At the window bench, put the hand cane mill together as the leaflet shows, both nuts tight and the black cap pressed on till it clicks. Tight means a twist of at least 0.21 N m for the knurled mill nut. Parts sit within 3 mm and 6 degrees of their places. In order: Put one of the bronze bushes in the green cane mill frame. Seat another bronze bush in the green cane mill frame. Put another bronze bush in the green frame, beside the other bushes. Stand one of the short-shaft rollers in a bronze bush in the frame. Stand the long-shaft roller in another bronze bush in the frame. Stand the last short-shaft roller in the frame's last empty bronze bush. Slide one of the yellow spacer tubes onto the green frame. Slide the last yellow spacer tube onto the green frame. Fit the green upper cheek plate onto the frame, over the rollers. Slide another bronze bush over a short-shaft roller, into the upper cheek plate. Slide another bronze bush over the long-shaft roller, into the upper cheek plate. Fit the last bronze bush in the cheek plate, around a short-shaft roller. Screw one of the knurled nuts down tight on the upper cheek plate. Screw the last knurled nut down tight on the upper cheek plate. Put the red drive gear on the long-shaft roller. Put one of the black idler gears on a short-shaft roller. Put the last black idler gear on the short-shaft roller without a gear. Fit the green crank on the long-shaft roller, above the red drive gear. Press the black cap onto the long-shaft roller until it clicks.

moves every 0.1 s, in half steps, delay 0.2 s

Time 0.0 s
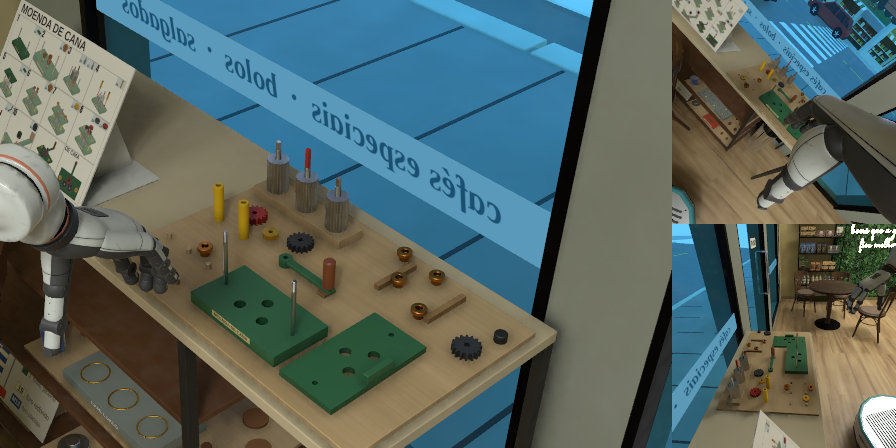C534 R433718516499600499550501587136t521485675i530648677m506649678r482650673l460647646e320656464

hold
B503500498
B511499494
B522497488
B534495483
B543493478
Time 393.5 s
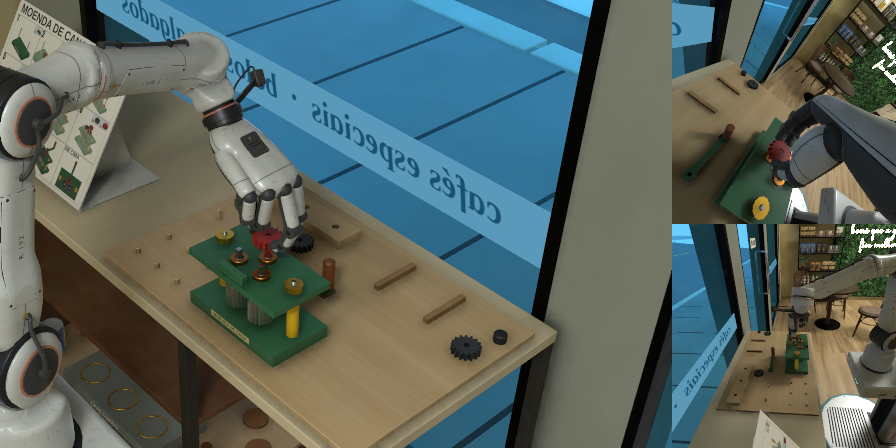C534 R485746602501600499574498432036t521537676i533594678m508594678r486560580l469559572e407656534

R499520498
R501512498
Rt501526493r500501499
hold
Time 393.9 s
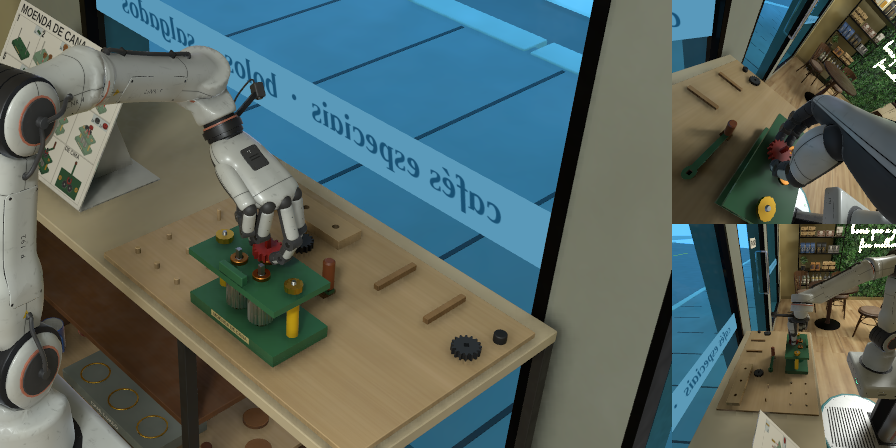C534 R485751602501600499574498432036t521537676i533594678m508594678r486560580l469559572e407656535

hold
Rt501513497i499494498m500494498
R499496498t501500500i500501500m500499500r500499500
Rt501499500m500501500
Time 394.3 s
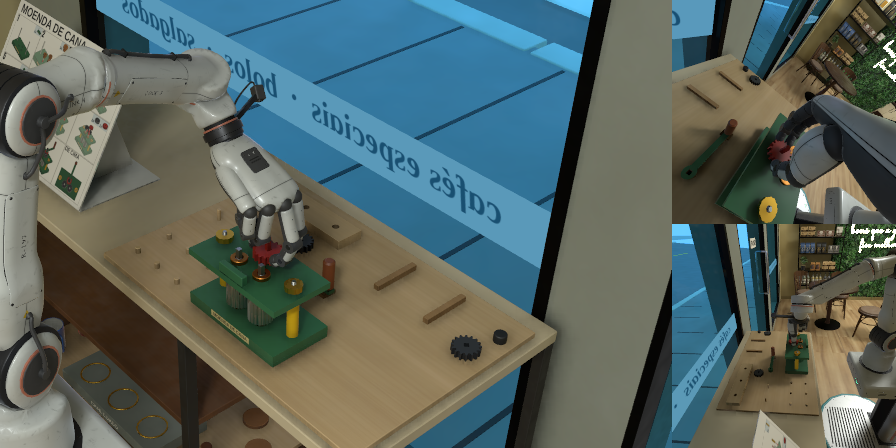C534 R485752602501600499574498432036t520537676i533593678m508594678r486561579l469559572e408656536

Rt500499500i500501500m500501500
Rt500499500i500502500m500502500
Rt500498500i500503500m500502500
Rm500502500
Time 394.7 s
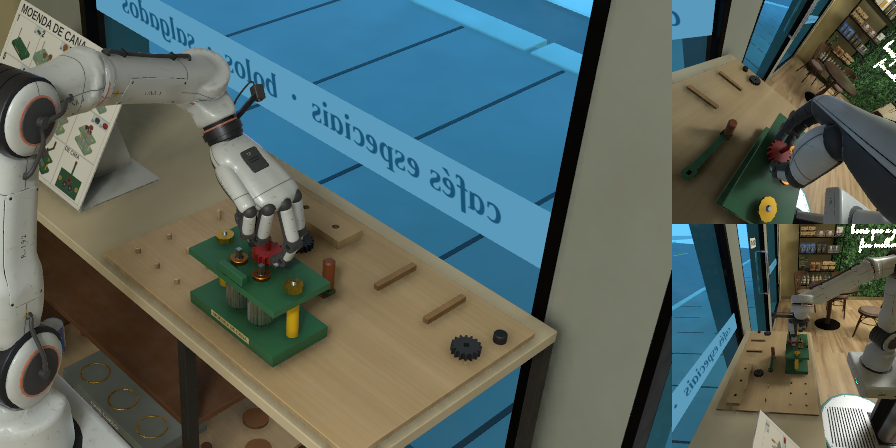C534 R485752602501600499574498432040t521534676i533595678m508596678r486560580l469559572e407656535

Ri500501500
R501494498t500498500i500503500m500503500r500499502l500499502
R501472498t501493500i500509500m500508500r500498509l501497508
R500446500t501494500i500508500r500500507l500498505
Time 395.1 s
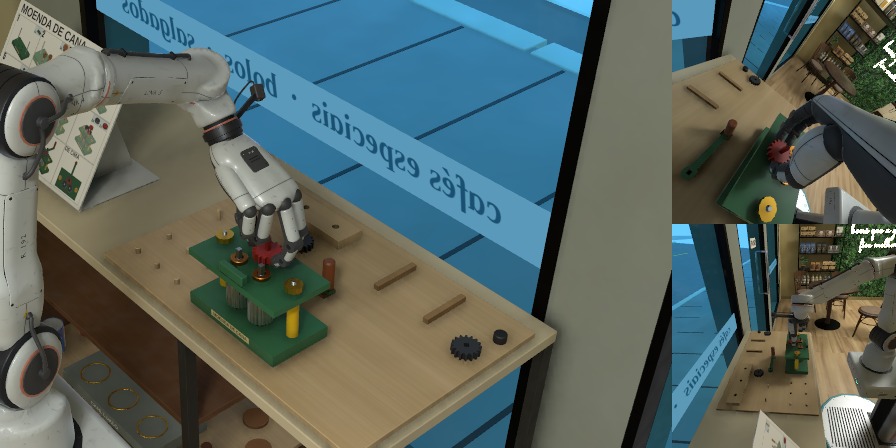C534 R485752602501600499574498432044t521533676i533598678m508598678r486560580l469559572e407656535

R501434504r500499505l502497505
R505442518r500500503l501498504
R515492555500502500500
R521544590500504500500r500500503
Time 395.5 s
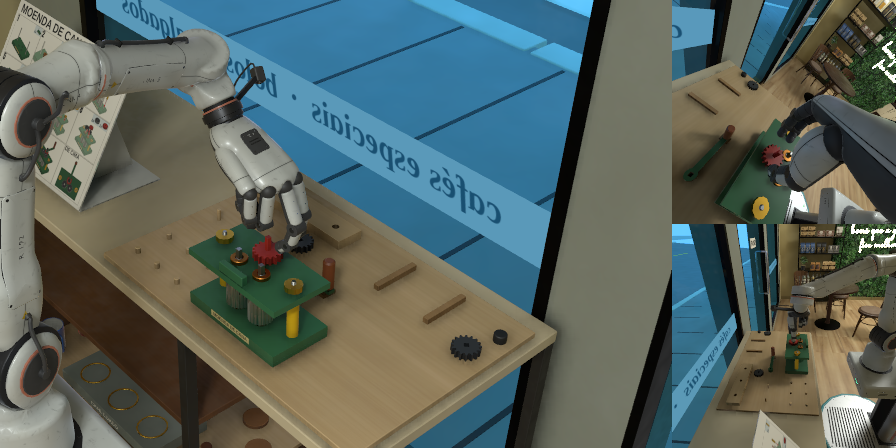C534 R485742602501600499574499432058t521527676i533606678m508606678r486559587l469556579e406656534

R525576605499504502500r500500503l500500502
R526578602502504501500l500501502
R525576599r500499502
R523574597502502499500r500499502
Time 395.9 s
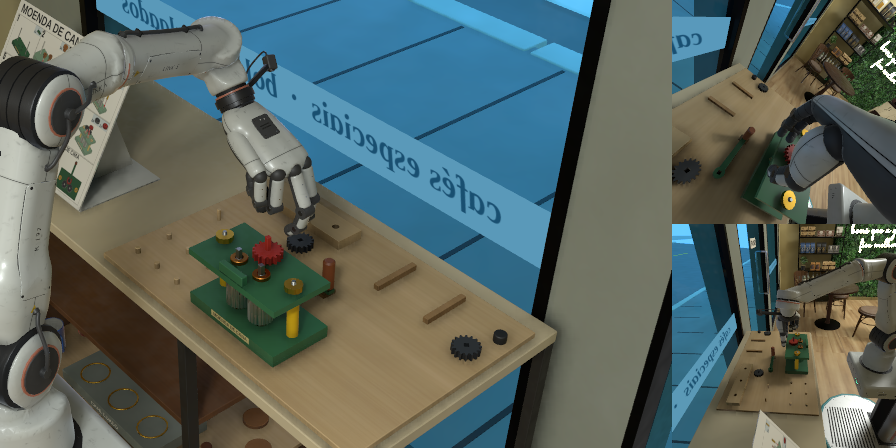C534 R489747619501600498572498431059t521526676i533606678m508606678r486558591l470554583e414661550

R525576597
R523570590504502499500
R517552568
R510534543
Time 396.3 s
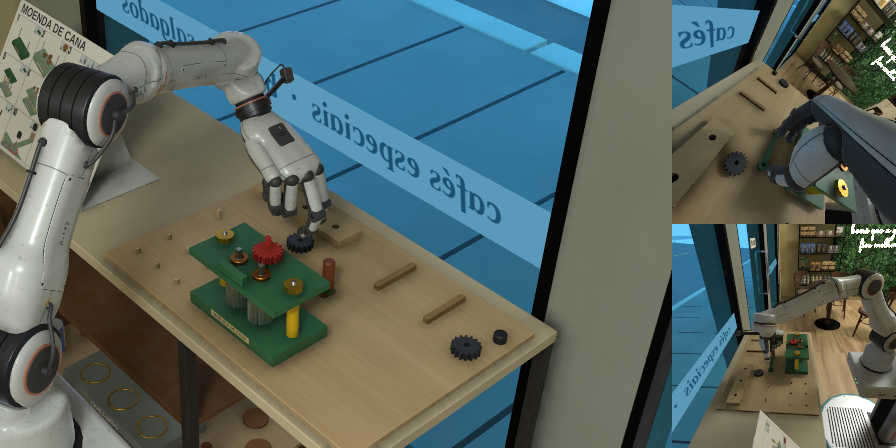C534 R495764641501600498570498429059t522526676i533606678m508606678r486557594l470555584e424674571

R507520525504500499500
R504512514
R504504507
R501502502
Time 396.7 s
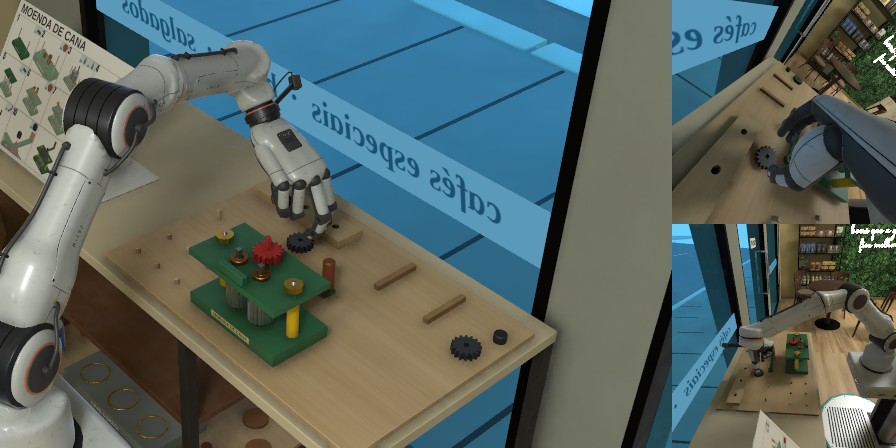C534 R497772651501600498570498428059t522526676i533606678m508606678r486557594l470555584e427684581

hold
hold
hold
R499520496t500502500i500497500m501496499
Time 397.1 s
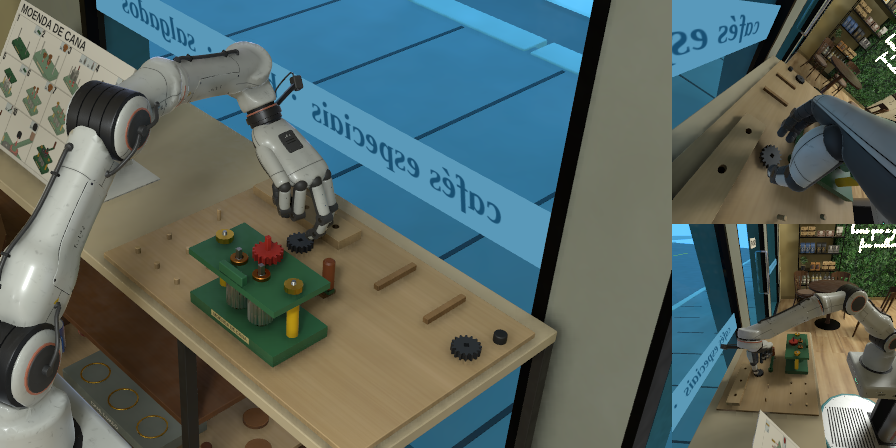C534 R498774653501600499570499428059t522526676i533606678m508606678r486557594l470555584e428685582

R499544496500498500500t500504500i500495500m501494499
R499550496t500504500i500495500
R501538498t500504500i500495500m500495500
R501520498t500503500i500495500m500496500
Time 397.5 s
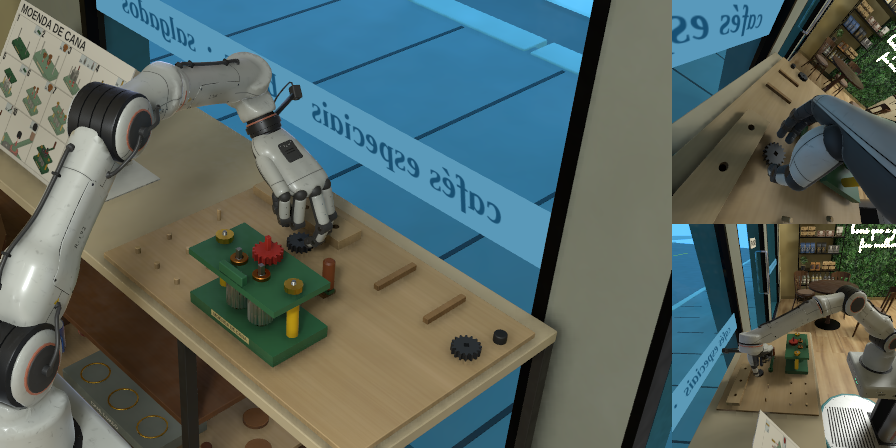C534 R498780653501600499570499429052t522529676i533603678m509602678r486557594l470555584e428686583

Rt500503500i500495500m500496500
Rt500504500i500495500m500496500
Rt500504500i500495500m500496500
Rt500504500i500495500m500501500
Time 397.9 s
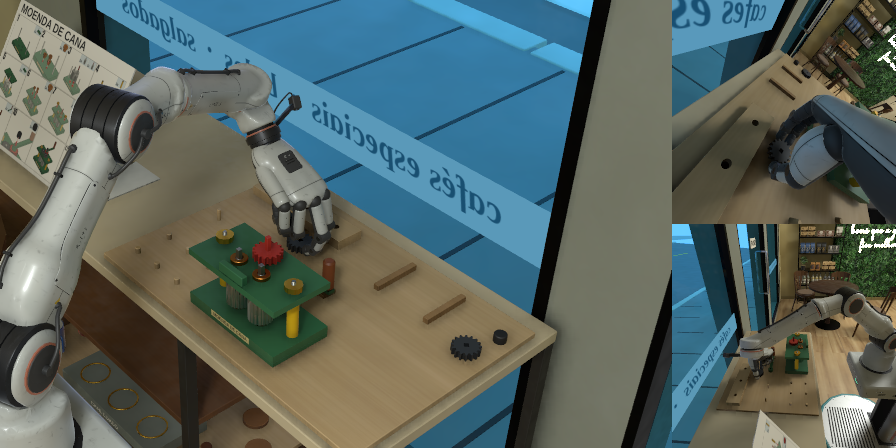C534 R498784653501600499570499429043t522532676i533597678m509597678r486557594l470555584e429687584

Rt500501500i500499500m499500500
R499500498t500510498i499495498m499495498r500500498l501500499
Rt501520495i499491497m499490497r500500496l501501496
Rt501516497i499492498m500493498r500500496
Rt501516496i499492498m500493498r500500496l501501496
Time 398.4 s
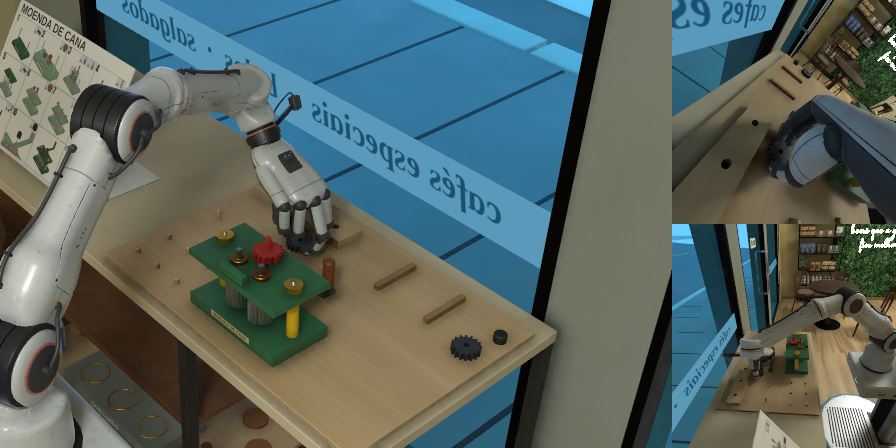C534 R498784653501600499570499429039t522534677i534594678m509595678r486557593l470555584e429687584

Rt501518496i499491498r500500496l501501497
Rt501520495i499489497m500491497r500500496l501501497
R501494496m500490497r499501496l500501497
R501470496t502521495i498489497r499501496l500501497
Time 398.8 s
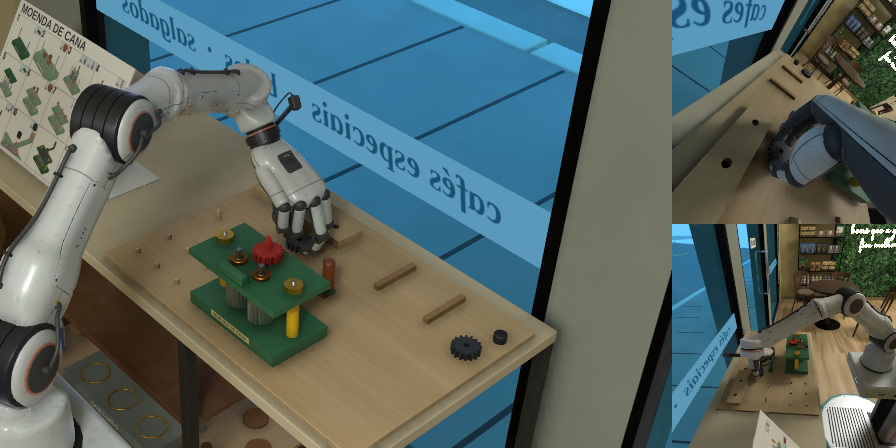C534 R498784653501600500570499429037t522536676i534593678m509594677r486557588l470557579e429687584

R501440498r500501496l500501497
R499410496500496500500t502524494i498487497m500489496r500501496l500501497
R497394489500494500500t503526493m500488496l500501497
R492388464500494500500t503527493i498486496r499502498
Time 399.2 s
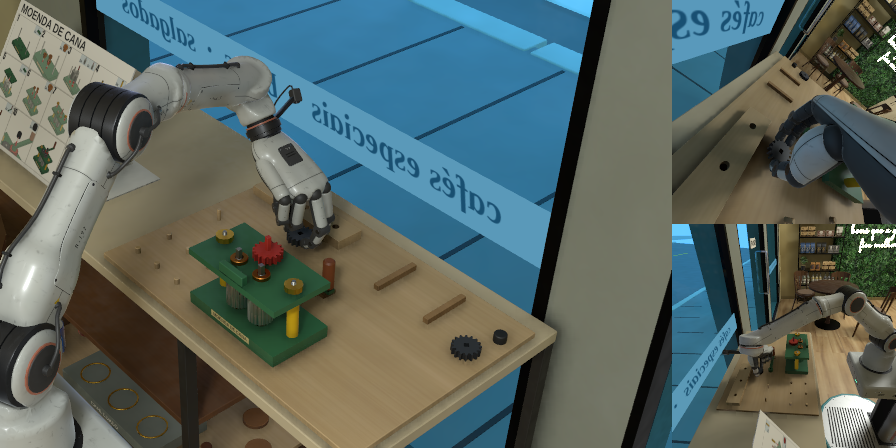C534 R498778653501600500570499429036t521536676i534593678m509594677r486558583l470558575e428686583

R485396437500494500500
R481412411500492500500r499502499
R478428398500492500500
R474440390498494501500
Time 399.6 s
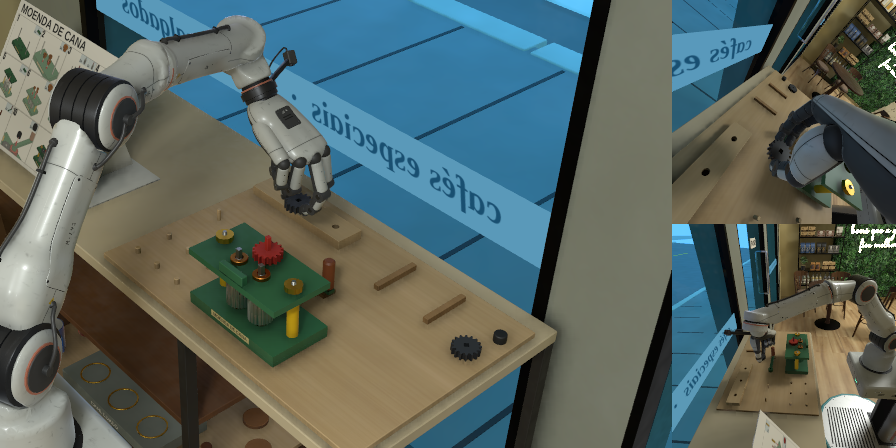C534 R496756646501600500573499432036t522536676i534593678m509594678r486559580l469559572e424675572

R473442386498494501500
R474446384498492501500
R473446386498492499500
R472450383498492499500
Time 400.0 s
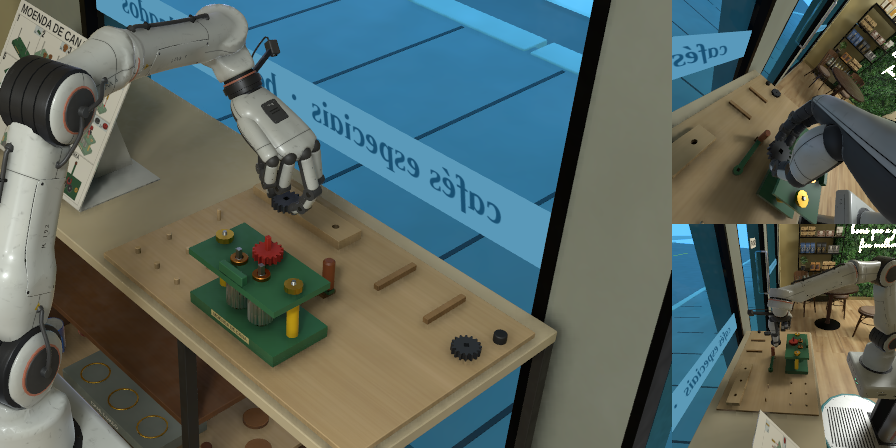C534 R492743627501600501577500436036t521536676i534593678m509594678r485560580l469559572e414660549

R473464386498492501500
R477506403496494501500
R485548431496496501500
R492562464496496501500
